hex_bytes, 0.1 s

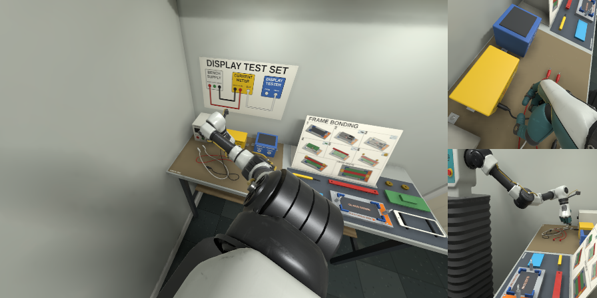R 0 626 640, -30 87 38, 86 42 -27, 8, tips 17 31 107, 18 64 108, 6 44 74, -10 40 66, -22 39 59. Base. Head -55 46. Camera 706, 0 72 69, 100 0 0

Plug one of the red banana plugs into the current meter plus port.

8017E67C68077B07B7F4480681F7F38077D77ED8007FE7F48008007F2800800800800800800800800
